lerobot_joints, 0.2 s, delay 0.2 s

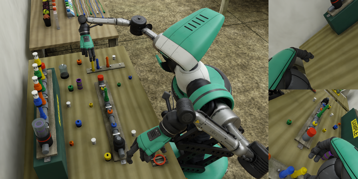R joints 134 69 -112 61 136 -101 -93, 522 -450 112, 0 4 -100, 0 100 4, 34, tips 15 23 125, 24 72 125, 6 72 125, -10 40 66, -21 39 60. L joints 52 97 8 111 99 -92 22, 443 399 273, 0 0 -100, -100 0 0, 96, tips 15 12 123, 24 -105 124, 6 -106 125, -10 -40 66, -21 -39 59. Torso joints 116. Base. Camera 612 865 1001, -19 -72 -67, -96 27 -1
{"right_j1.pos": 133.7, "right_j2.pos": 68.5, "right_j3.pos": -111.8, "right_j4.pos": 61.2, "right_j5.pos": 136.2, "right_j6.pos": -100.9, "right_j7.pos": -92.7, "right_grip.pos": 36, "right_thumb_x.pos": 15.2, "right_thumb_y.pos": 22.5, "right_thumb_z.pos": 124.6, "right_index_x.pos": 24.1, "right_index_y.pos": 71.5, "right_index_z.pos": 125.4, "right_middle_x.pos": 5.8, "right_middle_y.pos": 71.7, "right_middle_z.pos": 125.2, "right_ring_x.pos": -10.1, "right_ring_y.pos": 40.2, "right_ring_z.pos": 65.9, "right_little_x.pos": -21.4, "right_little_y.pos": 39.3, "right_little_z.pos": 59.6, "left_j1.pos": 51.9, "left_j2.pos": 97.1, "left_j3.pos": 8.3, "left_j4.pos": 111.2, "left_j5.pos": 98.6, "left_j6.pos": -92.4, "left_j7.pos": 22.1, "left_grip.pos": 100, "left_thumb_x.pos": 15.1, "left_thumb_y.pos": 12.3, "left_thumb_z.pos": 123.0, "left_index_x.pos": 23.9, "left_index_y.pos": -105.4, "left_index_z.pos": 124.3, "left_middle_x.pos": 5.9, "left_middle_y.pos": -106.2, "left_middle_z.pos": 125.3, "left_ring_x.pos": -9.9, "left_ring_y.pos": -39.9, "left_ring_z.pos": 66.3, "left_little_x.pos": -21.3, "left_little_y.pos": -38.7, "left_little_z.pos": 59.4, "t1.pos": 115.5, "forward.pos": 0.0, "left.pos": 0.0, "turn_left.pos": 0.0}

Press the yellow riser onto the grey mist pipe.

{"right_j1.pos": 130.6, "right_j2.pos": 69.8, "right_j3.pos": -113.1, "right_j4.pos": 63.0, "right_j5.pos": 136.4, "right_j6.pos": -97.1, "right_j7.pos": -95.1, "right_grip.pos": 20, "right_thumb_x.pos": 15.3, "right_thumb_y.pos": 31.3, "right_thumb_z.pos": 124.6, "right_index_x.pos": 24.1, "right_index_y.pos": 63.3, "right_index_z.pos": 125.5, "right_middle_x.pos": 5.8, "right_middle_y.pos": 63.6, "right_middle_z.pos": 125.2, "right_ring_x.pos": -10.1, "right_ring_y.pos": 40.3, "right_ring_z.pos": 66.3, "right_little_x.pos": -21.1, "right_little_y.pos": 39.3, "right_little_z.pos": 59.6, "left_j1.pos": 51.8, "left_j2.pos": 97.4, "left_j3.pos": 8.5, "left_j4.pos": 111.1, "left_j5.pos": 98.8, "left_j6.pos": -92.3, "left_j7.pos": 22.0, "left_grip.pos": 100, "left_thumb_x.pos": 15.0, "left_thumb_y.pos": 12.0, "left_thumb_z.pos": 123.1, "left_index_x.pos": 23.1, "left_index_y.pos": -105.7, "left_index_z.pos": 124.2, "left_middle_x.pos": 6.0, "left_middle_y.pos": -106.2, "left_middle_z.pos": 125.3, "left_ring_x.pos": -10.0, "left_ring_y.pos": -40.0, "left_ring_z.pos": 66.2, "left_little_x.pos": -21.0, "left_little_y.pos": -38.7, "left_little_z.pos": 59.3, "t1.pos": 114.7, "forward.pos": 0.0, "left.pos": 0.0, "turn_left.pos": 0.0}
